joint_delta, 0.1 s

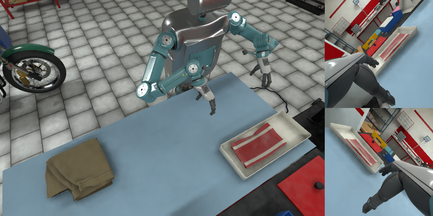R joints 58 46 -36 135 48 -103 51, 457 -198 203, 3 0 -100, 99 15 3, 96, tips 16 -12 123, 21 106 124, 4 106 126. L joints 61 44 -41 136 47 -104 55, 453 183 202, 3 0 -100, -99 13 -3, 96, tips 15 12 123, 22 -105 124, 4 -106 125. Torso joints 271. Base. Camera 865 -647 956, -53 26 -81, 46 89 -2

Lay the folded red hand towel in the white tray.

done
